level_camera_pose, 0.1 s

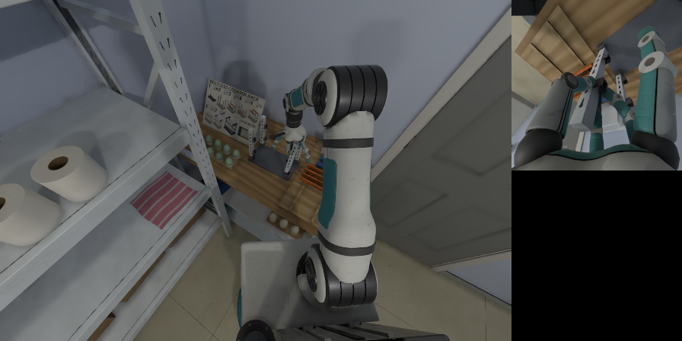R 176 706 608, 12 99 -8, 54 0 84, 16, tips 0 -17 147, 89 -29 145, 9 12 146, -9 12 147, -90 -29 145. Base. Camera 952, 0 82 57, 100 0 0
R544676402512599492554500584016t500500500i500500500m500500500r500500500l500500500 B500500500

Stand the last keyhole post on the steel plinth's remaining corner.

R545677402513599492552500585001t500522487m497485492r503483491
